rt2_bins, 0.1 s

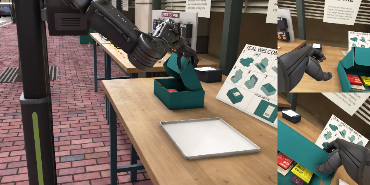R 538 -66 983, 9 17 -98, 100 -1 8, 40, tips 12 11 105, 18 63 106, 3 65 106, -10 63 102, -23 60 92. L 460 230 972, 39 -66 -65, -91 -39 -15, 44, tips 13 -11 104, 18 -67 105, 3 -68 105, -11 -68 102, -23 -70 92. Base. Camera 22 -1236 1236, 24 93 -29, 97 -24 1

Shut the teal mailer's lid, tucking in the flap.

0 128 128 128 128 128 128 175 128 128 128 128 128 128 128 128 128 128 128 128 128 128 128 128 128 128 128 128 128 117 128 128 128 128 128 128 128 128 128 128 128 128 128 128 128 128 128 128
